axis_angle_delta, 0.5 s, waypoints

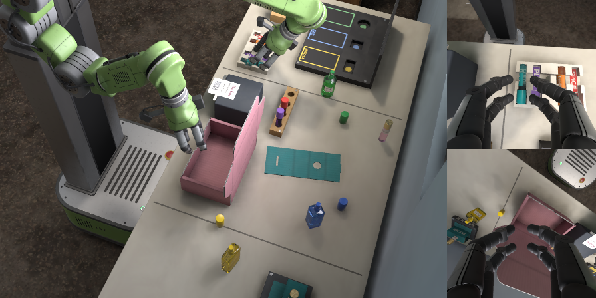R 439 -249 1025, 24 0 -97, -51 85 -13, 20, tips 18 -18 147, 18 18 147, -18 18 147, -18 -18 147. L 455 214 855, -50 -2 -87, -3 100 0, 27, tips 18 21 147, 18 -22 147, -18 -22 147, -18 22 147. Base. Camera 763 -905 2094, -20 51 -83, 93 36 0

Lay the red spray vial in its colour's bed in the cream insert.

right position: 0.0 0.0 0.0; rotation: -0.45 -0.89 -0.06 0.1; gripper: 2.0; index: 0.0 0.0 0.0; middle: 0.0 0.0 0.0; ring: 0.0 -0.1 0.0
left position: 2.8 -2.0 3.9; rotation: -0.52 -0.55 -0.65 26.7; gripper: 2.8; thumb: 0.0 0.0 0.0; index: 0.0 -0.1 0.0; middle: 0.0 0.0 0.0; ring: 0.0 0.0 0.0
base: 0.0 0.0 0.0
